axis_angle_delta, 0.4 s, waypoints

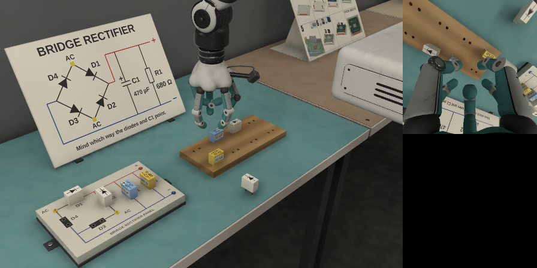R 531 100 112, -1 -1 -100, 36 93 -1, 46, tips 0 -37 146, 35 -11 147, 20 28 147, 12 -17 93, -33 -11 146. Camera -124 735 632, 62 -58 -53, -67 -74 1

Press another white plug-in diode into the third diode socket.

position: 1.2 -9.8 -1.5; rotation: 0.00 -0.01 -1.00 28.4; gripper: 4.6; thumb: 0.0 0.1 0.0; index: 0.1 0.0 0.0; middle: 0.1 0.0 0.0; ring: 0.0 0.0 0.0; little: 0.0 0.0 0.0
